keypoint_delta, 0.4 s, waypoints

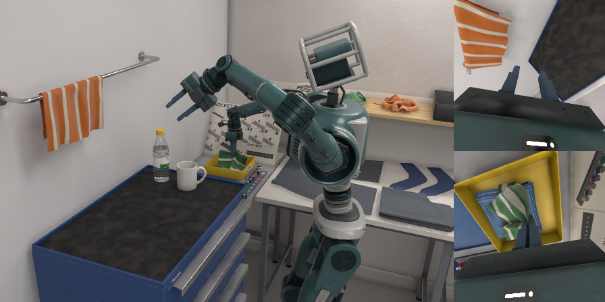R 52 883 2177, 0 100 -1, 42 1 91, 3. L -146 408 1328, -75 65 9, 65 76 -7, 40. Base. Camera 973, 1 37 93, 100 -2 0

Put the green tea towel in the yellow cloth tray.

R507518516502500506498500498 L500500500 B500500500
